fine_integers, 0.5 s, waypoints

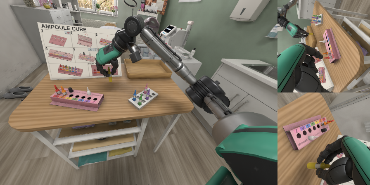R 581 -142 967, 36 -18 -92, 23 97 -10, 9, tips 14 34 124, 24 58 126, 6 58 125, -10 43 56, -22 42 51. L 540 314 1008, 59 -21 -78, 32 95 -1, 61, tips 15 5 124, 15 -99 126, 6 -44 74, -10 -40 66, -21 -39 60. Base. Head -30 28. Camera 188 -45 1198, 62 -44 -65, -48 -87 12
58099,-14218,96678,2897,27348,-2032,856,1446,3444,12446,2387,5843,12555,562,5757,12474,-1009,4301,5599,-2178,4159,5080,53966,31411,100763,3965,24381,-1495,6107,1517,486,12437,1520,-9866,12553,631,-4377,7425,-1002,-4033,6566,-2107,-3855,5954,0,0,0,-5197,4900

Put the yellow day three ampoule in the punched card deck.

60987,-1649,96742,-5225,26915,-101,0,1572,4593,12132,2269,5248,12357,543,5288,12243,-1022,4331,5588,-2105,4075,5138,53955,31416,100776,3966,24377,-1503,6135,1516,586,12418,1477,-9880,12550,632,-4355,7370,-1009,-4028,6568,-2074,-3857,5970,0,1,1,-5187,4898
